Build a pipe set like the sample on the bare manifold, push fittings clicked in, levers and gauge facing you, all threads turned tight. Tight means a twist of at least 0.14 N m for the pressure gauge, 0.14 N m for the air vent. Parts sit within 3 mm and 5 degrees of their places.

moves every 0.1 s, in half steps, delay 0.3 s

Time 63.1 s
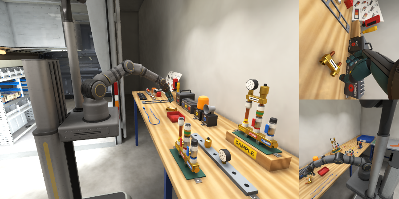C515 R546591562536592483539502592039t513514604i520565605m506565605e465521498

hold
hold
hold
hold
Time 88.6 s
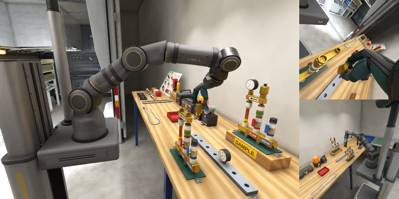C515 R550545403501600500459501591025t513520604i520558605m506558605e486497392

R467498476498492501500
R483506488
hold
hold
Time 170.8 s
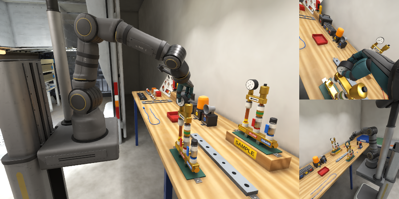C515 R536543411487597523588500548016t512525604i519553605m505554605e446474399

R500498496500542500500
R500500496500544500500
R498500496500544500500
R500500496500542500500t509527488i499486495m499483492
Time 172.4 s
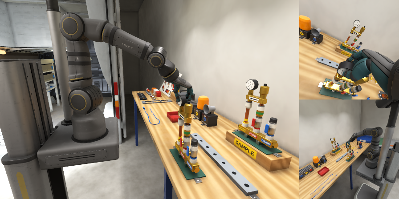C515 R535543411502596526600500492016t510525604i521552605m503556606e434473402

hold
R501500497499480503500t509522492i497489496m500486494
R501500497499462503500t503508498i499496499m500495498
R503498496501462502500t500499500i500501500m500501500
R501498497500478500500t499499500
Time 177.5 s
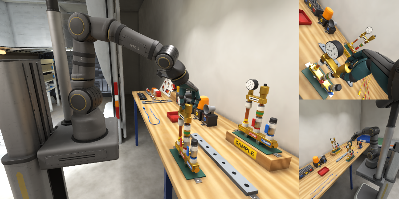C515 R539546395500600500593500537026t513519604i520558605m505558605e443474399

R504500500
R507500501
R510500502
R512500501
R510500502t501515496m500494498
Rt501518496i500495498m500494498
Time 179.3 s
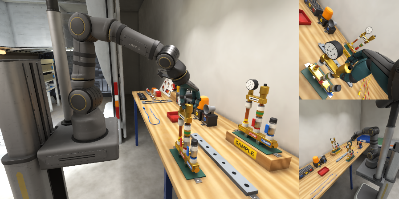C515 R539546395500600500593500537031t513515604i520559605m506559605e444474399

R502438499
R499426498
R490426498499500494500i500501500
R478438495498500486500i500501501
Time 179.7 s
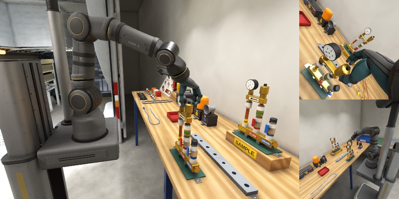C515 R539540395500600500593500537045t513510604i520567605m506568605e442473399

R464450493498500472500
R454460491496500464500
R448468489497500461500
R451472490497500466500e407518515
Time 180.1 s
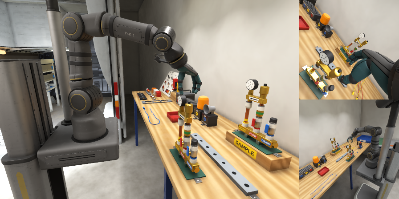C515 R536529395508600499592493537046t513510604i521569605m506569605e434473400

R463480491498500472500
R475486494498500481500
R488494497499500489500
hold
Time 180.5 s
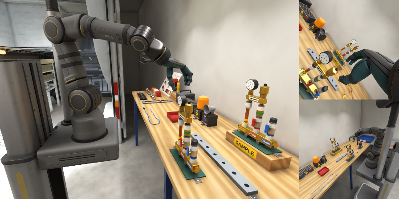C515 R528523393530596497589474538046t513510604i520569606m506569605e417476403

hold
hold
hold
hold
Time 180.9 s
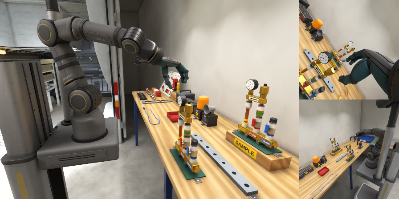C515 R526522393534594497587469538046t513510604i520569606m506569605e414477403

hold
hold
hold
hold
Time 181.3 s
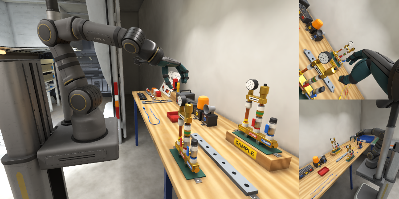C515 R526522393534594497587470538046t513510604i520569606m506569605e414477403

hold
hold
hold
hold
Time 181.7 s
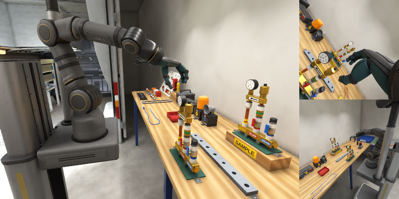C515 R526522393534594497587470538046t513510604i520569606m506569605e414477403

done
